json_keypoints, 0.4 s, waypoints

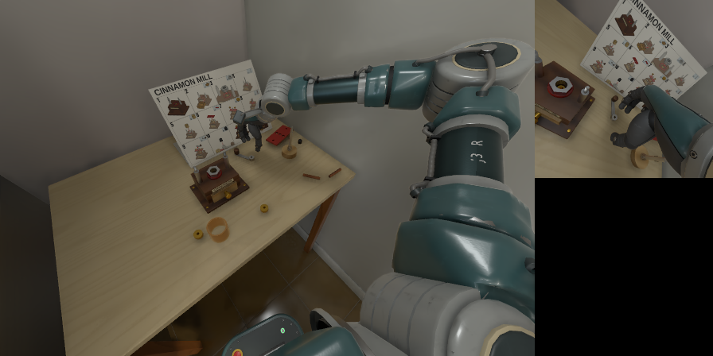R 605 -183 139, 0 1 -100, 96 29 0, 47, tips 15 11 124, 24 74 126, 6 73 125, -10 40 66, -21 39 59. Base. Camera 124 -35 560, 59 -25 -77, -40 -92 0
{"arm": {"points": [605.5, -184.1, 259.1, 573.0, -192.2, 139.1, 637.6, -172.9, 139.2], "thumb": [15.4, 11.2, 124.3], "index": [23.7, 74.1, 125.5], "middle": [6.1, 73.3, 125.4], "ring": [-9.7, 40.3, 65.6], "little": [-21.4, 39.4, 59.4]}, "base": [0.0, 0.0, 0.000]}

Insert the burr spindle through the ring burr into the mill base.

{"arm": {"points": [622.9, -297.7, 265.2, 599.8, -293.9, 145.2, 646.2, -300.1, 145.2], "thumb": [15.4, 27.5, 122.4], "index": [22.7, 63.7, 123.5], "middle": [6.1, 64.1, 123.4], "ring": [-9.7, 40.3, 64.6], "little": [-20.8, 39.4, 58.7]}, "base": [-0.1, -0.2, 0.000]}
